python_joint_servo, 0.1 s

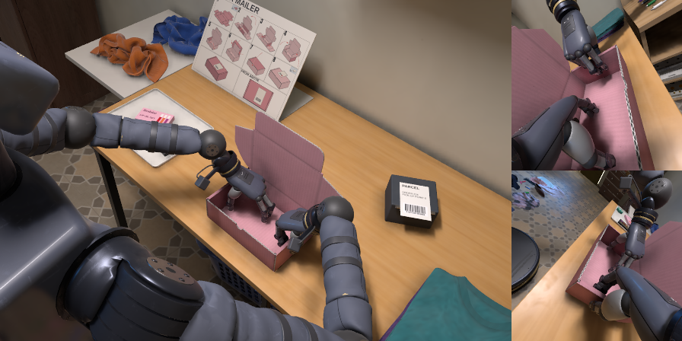R joints 37 43 -51 87 79 -65 -52, 503 -196 824, -2 -9 -100, 20 98 -9, 4, tips 14 40 125, 23 59 125, 6 59 123, -10 43 56, -22 42 51. L joints 55 15 -79 65 79 -44 -34, 552 -38 796, 0 -1 -100, -27 96 -1, 79, tips 17 2 124, 24 -93 125, 7 -91 124, -10 -40 65, -21 -40 59. Torso joints 751. Base. Camera -72 -449 1752, 58 37 -73, 57 -82 4
right.servo_j([0.654, 0.744, -0.895, 1.526, 1.372, -1.137, -0.904])
right.gripper.move(0.004)
right.move_thumb(0.014, 0.040, 0.125)
right.move_index(0.023, 0.059, 0.125)
right.move_middle(0.006, 0.059, 0.123)
right.move_ring(-0.010, 0.043, 0.056)
right.move_little(-0.022, 0.042, 0.051)
left.servo_j([0.957, 0.258, -1.380, 1.140, 1.384, -0.765, -0.600])
left.gripper.move(0.079)
left.move_thumb(0.017, 0.002, 0.124)
left.move_index(0.024, -0.093, 0.125)
left.move_middle(0.007, -0.091, 0.124)
left.move_ring(-0.010, -0.040, 0.065)
left.move_little(-0.021, -0.040, 0.059)
torso.move(0.751)
base.move(0.000, 0.000, 0.000)

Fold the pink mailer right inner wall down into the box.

right.servo_j([0.728, 0.670, -0.898, 1.357, 1.407, -1.188, -1.026])
right.gripper.move(0.000)
right.move_thumb(0.018, 0.064, 0.114)
right.move_index(0.021, 0.050, 0.122)
right.move_middle(0.005, 0.053, 0.121)
left.servo_j([0.970, 0.181, -1.354, 0.977, 1.422, -0.772, -0.672])
left.gripper.move(0.077)
left.move_thumb(0.015, -0.001, 0.124)
left.move_index(0.023, -0.093, 0.125)
left.move_middle(0.006, -0.093, 0.126)
